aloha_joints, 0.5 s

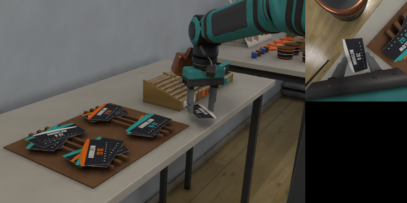R joints 45 -9 116 1 74 -3, 408 -342 44, 0 1 -100, 66 75 1, 55. Camera 16 602 430, 48 -81 -34, -86 -51 2
[0.782, -0.165, 2.021, 0.009, 1.286, -0.058, 0.50]

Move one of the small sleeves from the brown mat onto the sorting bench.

[0.909, -0.111, 2.007, -0.004, 1.247, 0.686, 0.43]
